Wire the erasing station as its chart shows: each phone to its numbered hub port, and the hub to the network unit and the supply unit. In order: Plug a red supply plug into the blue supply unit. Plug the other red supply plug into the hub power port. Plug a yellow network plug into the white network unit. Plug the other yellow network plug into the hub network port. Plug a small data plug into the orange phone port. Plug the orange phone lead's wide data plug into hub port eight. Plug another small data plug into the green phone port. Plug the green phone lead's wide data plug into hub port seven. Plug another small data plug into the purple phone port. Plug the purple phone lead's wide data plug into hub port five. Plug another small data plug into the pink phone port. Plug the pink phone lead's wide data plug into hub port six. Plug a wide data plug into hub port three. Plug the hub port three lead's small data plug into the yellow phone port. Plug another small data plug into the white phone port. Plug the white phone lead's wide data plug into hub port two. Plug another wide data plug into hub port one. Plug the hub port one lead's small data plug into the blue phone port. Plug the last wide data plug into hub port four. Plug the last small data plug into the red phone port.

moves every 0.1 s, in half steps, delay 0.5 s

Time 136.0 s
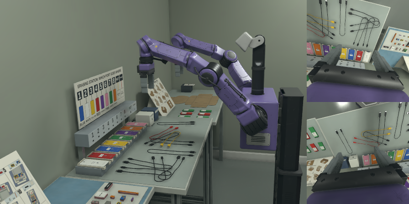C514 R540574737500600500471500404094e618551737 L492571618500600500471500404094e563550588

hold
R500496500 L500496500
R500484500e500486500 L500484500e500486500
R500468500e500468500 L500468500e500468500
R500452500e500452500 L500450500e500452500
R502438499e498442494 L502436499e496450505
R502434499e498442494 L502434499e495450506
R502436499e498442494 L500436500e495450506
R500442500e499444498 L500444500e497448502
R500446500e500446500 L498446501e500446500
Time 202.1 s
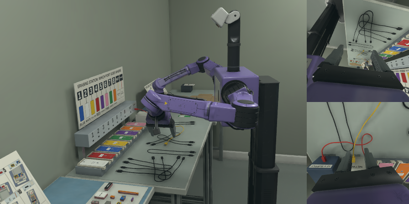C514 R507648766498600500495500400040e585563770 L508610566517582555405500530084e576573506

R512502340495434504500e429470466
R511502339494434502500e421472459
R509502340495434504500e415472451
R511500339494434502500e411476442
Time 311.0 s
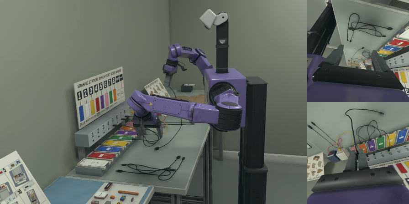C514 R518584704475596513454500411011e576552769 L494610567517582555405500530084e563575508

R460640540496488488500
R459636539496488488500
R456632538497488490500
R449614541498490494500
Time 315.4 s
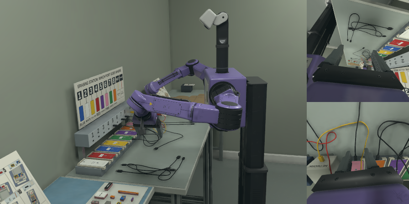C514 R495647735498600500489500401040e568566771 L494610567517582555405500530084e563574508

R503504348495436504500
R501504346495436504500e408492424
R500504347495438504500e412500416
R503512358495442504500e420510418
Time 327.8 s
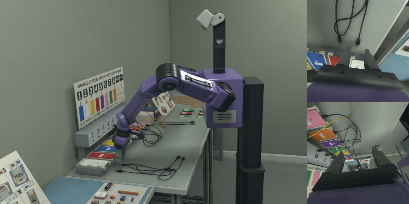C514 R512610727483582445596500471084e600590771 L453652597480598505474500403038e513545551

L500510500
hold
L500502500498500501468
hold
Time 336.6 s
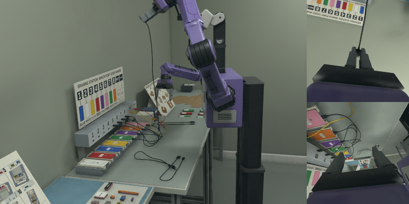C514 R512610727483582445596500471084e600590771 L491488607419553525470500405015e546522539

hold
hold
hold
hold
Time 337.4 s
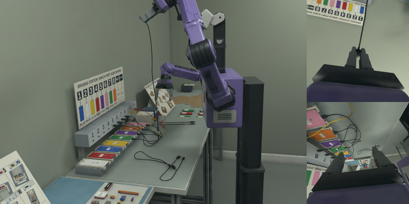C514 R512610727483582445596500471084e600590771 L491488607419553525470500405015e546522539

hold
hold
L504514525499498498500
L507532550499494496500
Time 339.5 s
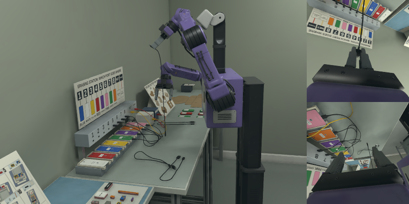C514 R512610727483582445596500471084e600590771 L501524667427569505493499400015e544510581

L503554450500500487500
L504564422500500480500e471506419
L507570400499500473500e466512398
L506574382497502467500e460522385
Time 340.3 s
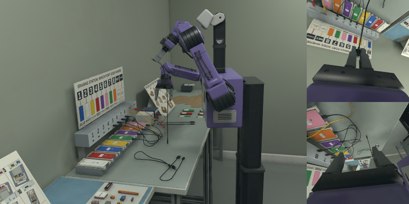C514 R512610728483582445596500471084e600590771 L503543669434575503496501400015e542511585

L470624420494520462500e448578419
L443632455494518472500e436580455
L424632485496514481500e432578486
L409632506497510490500e432576506
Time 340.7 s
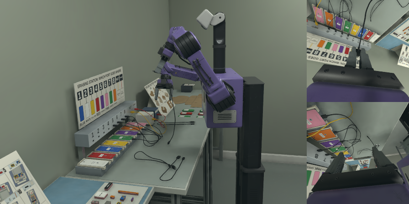C514 R512610727483582445596500471084e600590771 L504556649451587504492501400015e535516566

L405630514498508494500e434576515
L405630514499508496500e437580520
L404628512499510496500e441582522
L403628511501510494500e447584525
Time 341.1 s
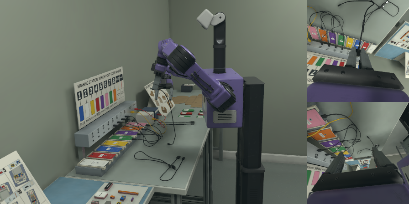C514 R512610727483582445596500471084e600590771 L498576636470595506481500402015e527528550

L401628512501510494500e451582532
L400622513499508496500e458580537
L399610516e463576543
L399588516500504500500e469566549
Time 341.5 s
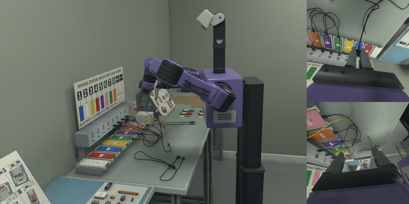C514 R512610727483582445596500471084e600590771 L483598638476597505477500403015e516541553

L402568516e476554548
L408548517e480546553
L414532520e484538555
L418522522e486532561
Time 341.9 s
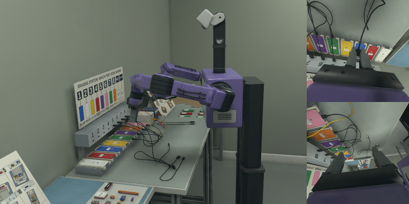C514 R512610727483582445596500471084e600590771 L467619640480598506471500404015e507554557

L423514524e490526563
L433510521e492524559
L446506518
L466504511
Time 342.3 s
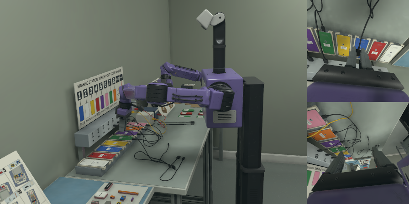C514 R512610727483582445596500471084e600590771 L451631643481598506470500405015e503564566

L482500506
hold
hold
hold
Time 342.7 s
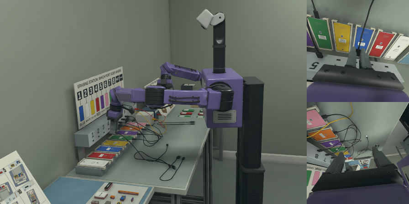C514 R512610727483582445596500471084e600590771 L439634646481598506470500405015e501569576

hold
hold
hold
L494498502500498500500
L488498501
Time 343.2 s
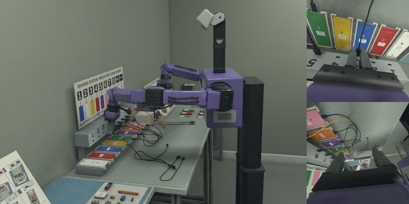C514 R512610727483582445596500471084e600590771 L436634647480598506470500405015e500571580

L482500503
L481500504
L480500507
L479498506
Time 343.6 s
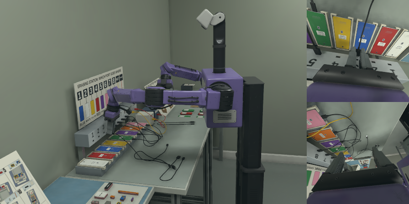C514 R512610727483582445596500471084e600590771 L436634647480598506470500405015e500571580

L478500507
L473500508
L476500508
hold
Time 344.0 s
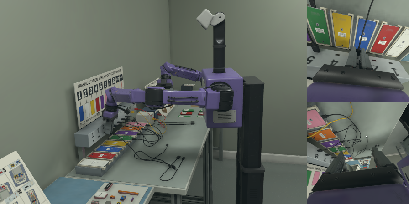C514 R512610727483582445596500471084e600590771 L433634648480598506471500404015e500572582

hold
hold
hold
R497510492503484498460 L492500503
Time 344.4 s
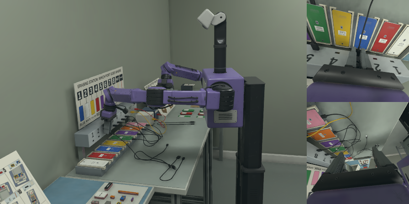C514 R513610727483582445596501471084e600590771 L431634649481598506471500404015e501573587

R500518480506464498460 L498500501502500503511
R503528465510440497474
R506532455514426499500 L500500500501500502500
R511534449516416501500 L503494498
R513534448517412502500 L505486496500500500540
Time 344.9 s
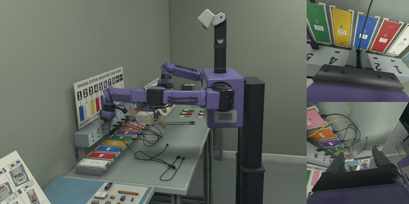C514 R513610727483582445596501471084e600590771 L431634649482598506471500404015e501573588

R513536450516410505500 L509472496500502500540
R508536451515410506500 L520462493500508503528e499482466
R507536452514412509500 L554460482502524506500e502474413
R507536452513414510500 L590468467504542509500e510476367
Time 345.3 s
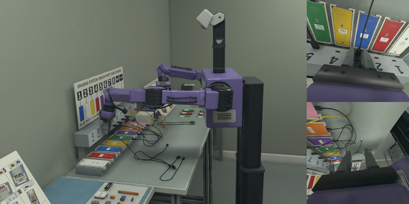C514 R513614723499585447600500497040e593584774 L430634649481598506471500404026e501572587

R505534451511414512500 L609472438507558512500e523484332
R504534449510412513500 L608474414510568513500
R501534449506412515500 L594472392512570513500
R498536451505410516500 L581474378511570512500
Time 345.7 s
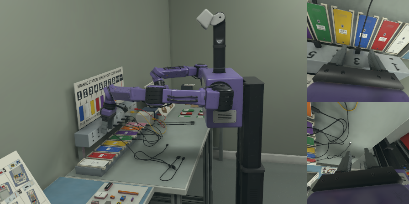C514 R515620714521590461588500547040e578572774 L432630649480598506470500405074e501570584

R497536452503410518500 L575474373513568510500e591532341
R498536451502410519500 L573474372512568509500
R499536448499412518500 L572474370515568506500
R496536445496412518500e442512466 L574474369515568506500
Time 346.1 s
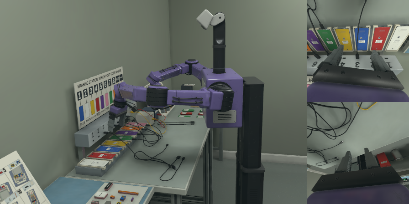C514 R515626706530593481555500584040e562564770 L447625641476596516445500417084e503567560

R496536445495412516500e445518467 L574474369516568505500
R493536445492410516500e451526472 L575474370517568502500
R493534445489410516500e458532474 L577474369518568501500
R495536444488410514500 L577474369517568500500
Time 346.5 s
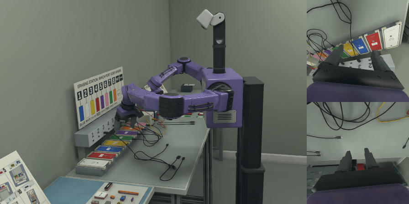C514 R515632698527596499505500600040e549561764 L460621620479593531417500444084e517571533

R497536442487412512500 L577472369517568500500
R495536441486412511500 L573474372516564498500
R497540442484414509500 L559478393512548496500
R497548447485420506500e479554486 L542484420508528497500
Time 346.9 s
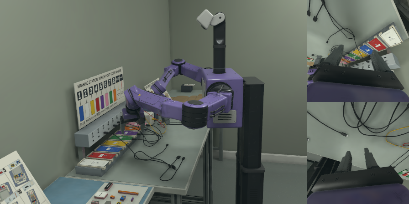C514 R514638689516598508456500590040e540563759 L472616599490589545402500479084e537575516

R498552464488444504500 L525492453
R500552480492470503500
R499538496
L502500499499502498500
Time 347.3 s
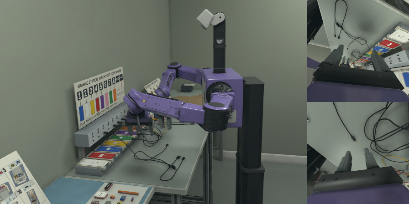C514 R513644679505600506417500556040e533568754 L484612578509584554401499517084e553575509

hold
hold
hold
R500522500500500500488
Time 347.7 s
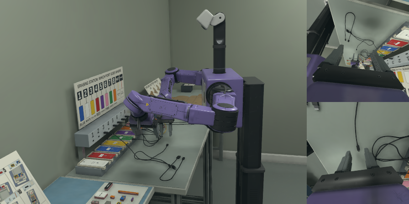C514 R513652672501600501402501522040e530576751 L490610567516582555404500528084e559576508

R501542502
R501560502
R501562502500502500500e498536494
R500552500e499534496
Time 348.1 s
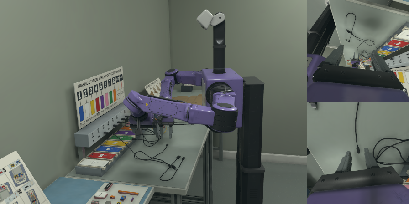C514 R513655672500600500402500521040e530578751 L490610567517582555404500529084e559576508

R500538500
R500522500
hold
hold
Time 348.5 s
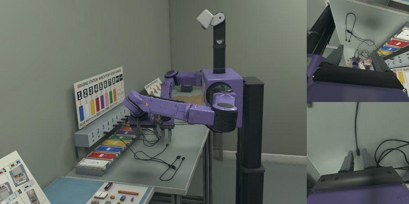C514 R513661672500600500402500521028e530580751 L490610567517582555404500529084e559576508

R500500500500500500472
hold
hold
hold
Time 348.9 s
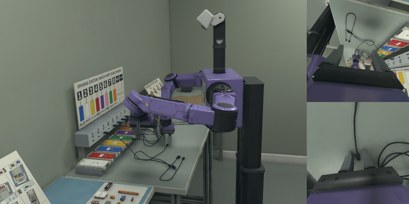C514 R513667672500600500403500522028e529585750 L490610567517582555404500529084e559576508

hold
hold
R500480500
R498458501
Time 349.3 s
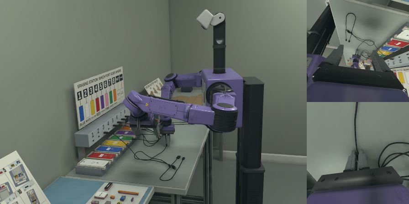C514 R513668672500600500403500522011e529585750 L490610567517582555404500529084e559576508

R497430502
R497414502e507452512
R497404502e508450511 Le498498501
R496402501500502500500e509448508
R492406499500516500500e506446501
R486416495502536499500e500448497
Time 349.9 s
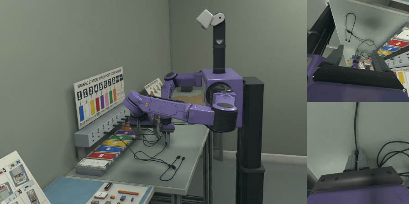C514 R513664672500600500403500522011e529584750 L490610567517582555404500529084e559576508

R481444492500560497500
R479474488499578498500
R476496488500590500500
R475504487500594500500e486478481
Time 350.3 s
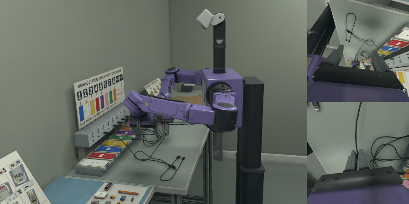C514 R512648673499600500403500523011e531576752 L490610567517582555404500529084e559575508

R475504487501596502500e483478475
R476504485500596500500e485482476
R476504485501596502500e486480478
R476504485500596500500e487480480
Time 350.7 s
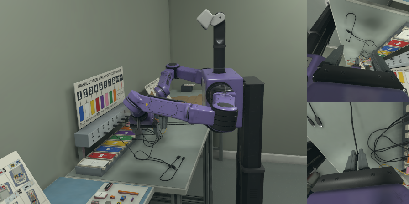C514 R509639671500600500416500554011e530568751 L490610567517582555404500529084e559576508

R476506488500598500500e487478477
R475504487498598501500e488476474
R476506488501596502500e488476474
R476504485501596502500e487476470
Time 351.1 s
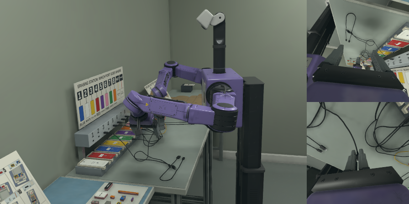C514 R505640669500600500457500590011e528564747 L490610567517582555404500529084e559576508

R478504487500596500500e488478471
R476504485498596501500e490476470
R475504487498596501500e491476472
R475506487500596500500e490476467
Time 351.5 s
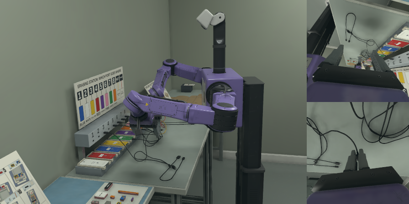C514 R501641667500600500511500599011e526561743 L490610567517582555404500529084e559575508

R475504487500596500500e490476467
R478504487500596500500e491478464
R475504487501598502500e492476466
R478506487500598500500e493476465
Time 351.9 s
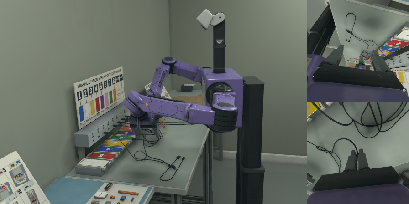C514 R497642664500600500562500579011e524557739 L490610567517582555404500529084e559575508

R475504487500596500500e494476462
R476504488500596500500e494478462
R475504487500596500500e495478461
R475504487501596502500e495478461
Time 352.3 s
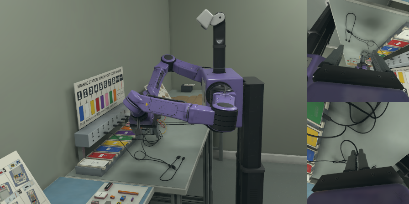C514 R493643662500600500594500535011e522553733 L490610567517582555404500529084e559575508

R476504485500596503500
R476504485500596503500
R478504487498596501500
R478504487500596500500e499482456
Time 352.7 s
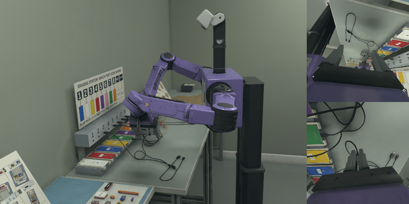C514 R489644660500600500598500480011e521549727 L490610567517582555404500529084e559576508

R475504487500596500500e497486457
R475506487500596500500e499488456
R475504487498596501500e501486454
R473508488498596501500e499490453
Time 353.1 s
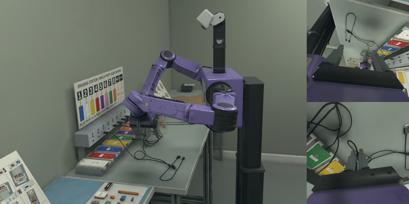C514 R485644657500600500573501431011e520545720 L490610567517582555404500529084e559575508

R462520493500586500500e493504455 L500498500
R450534500500572500500e484524459
R443548508500548500500e478542471
R442552513e475552484
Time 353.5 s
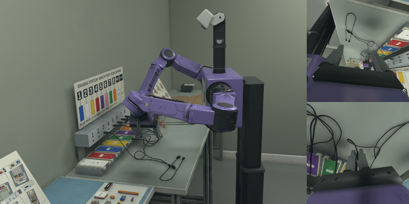C514 R481645655500600500526500403011e520542712 L490610567517582555404500529084e559575508

R450546513e478550491
R460538513500502503500e482542496
R470524510
R476512508
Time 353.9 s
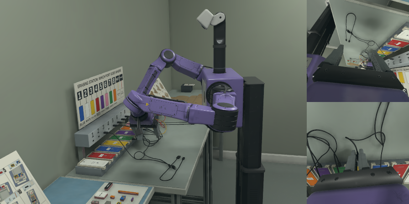C514 R475649654501600500478500402011e519543705 L490610567517582555404500529084e559575508

R480504507
R482500506
R482500506
R479498506
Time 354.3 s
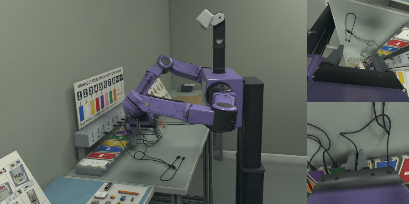C514 R466656656500600500471500404011e515551703 L490610567517582555404500529084e559576508

R478498507
R474498509
R476500508
hold
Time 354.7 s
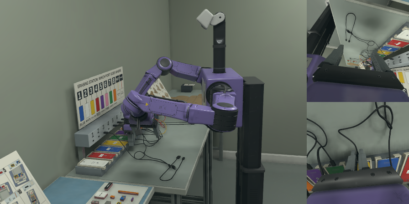C514 R463658657500600500471500404011e514553703 L490610567517582555404500529084e559575508

hold
hold
R492498503 L507514520496500501460
R498498501501500502510 L520530540490500503460
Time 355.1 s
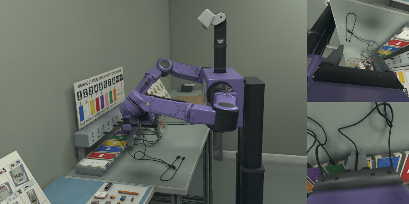C514 R462657657501600500471500404011e514556703 L491610567517582555404500529084e559575508

R500498500501500502506 L535548566481500504465
L546558581476502508500
R506494498 L554562592472502509500
R507486500500500503540 L557566595470502510500
R509470498500498503540 L555566599470502510500
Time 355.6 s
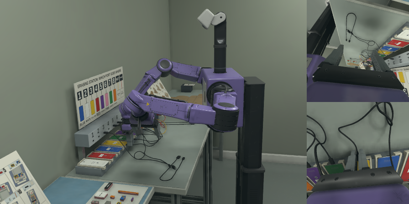C514 R462658658501600500471500404011e514556703 L491610567517582554404500529075e559575508

R518458497500494503540 L553568603470502510500
R545442496502476509527e530434523 L552568606472502509500e405514534
R574436504503454518500e545410536 L556568608473502511500e386520548
R585432539503438523500e561400567 L570566605473500511500e375524567
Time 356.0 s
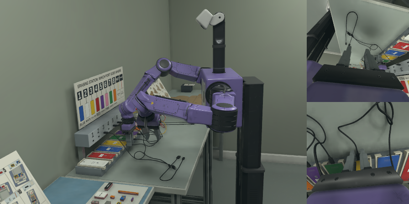C514 R461657658501600500471500404017e514555702 L497619579514589543405501530040e559576508

R581436577502432526500e574406597 L583564603471500512500e367522586
R571440607499432526500e585426629 L591564597470500510500
R565442619497432525500e597450652 L589562588473502511500
R563444620493432523500e614476670 L569556568479502508500
